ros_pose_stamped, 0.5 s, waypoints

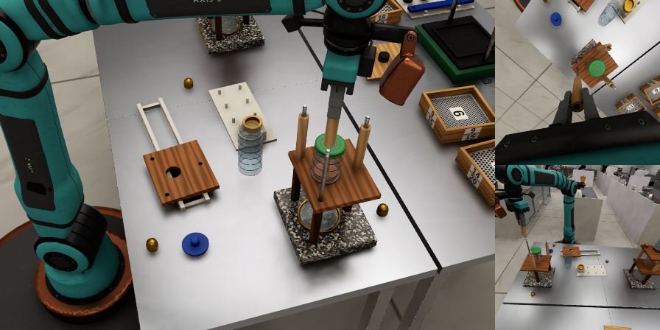R 464 -400 415, 0 0 -100, 77 64 0, 19. Base. Camera -37 -847 1008, 39 54 -75, 81 -59 0
pose: {position: {x: 0.4640, y: -0.4001, z: 0.4151}, orientation: {x: -0.425, y: -0.905, z: -0.001, w: 0.001}}
gripper: {position: 0.0186}
base: {forward: 0.0000, left: 0.0000, turn_left: 0.000}

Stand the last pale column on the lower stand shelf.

pose: {position: {x: 0.4634, y: -0.3994, z: 0.4021}, orientation: {x: -0.426, y: -0.905, z: -0.001, w: 0.000}}
gripper: {position: 0.0086}
